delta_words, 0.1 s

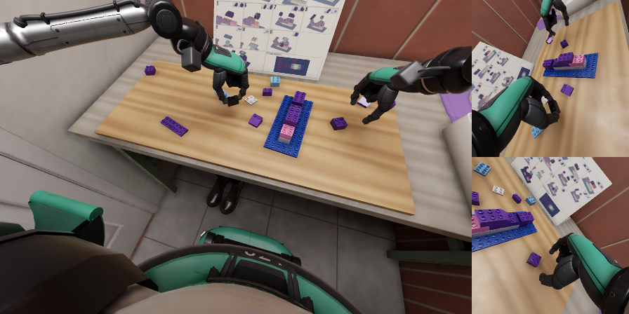R 306 325 312, 0 100 1, -15 -1 99, 32, tips 16 15 124, 15 79 125, 6 43 74, -10 40 66, -22 39 60. L -21 315 360, 0 100 0, -94 0 -33, 15, tips 15 -26 124, 15 -66 125, 6 -45 62, -10 -43 56, -22 -41 51. Base. Camera 420, -4 87 49, 100 4 0

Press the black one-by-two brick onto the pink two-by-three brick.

R right 0 open 1t500501500i500500500m500500500r500500500l500500500 L right 33 up 3 near 18 cw 10 close 15t502478493i503521493m500500500r500500500l501500501 B500500500
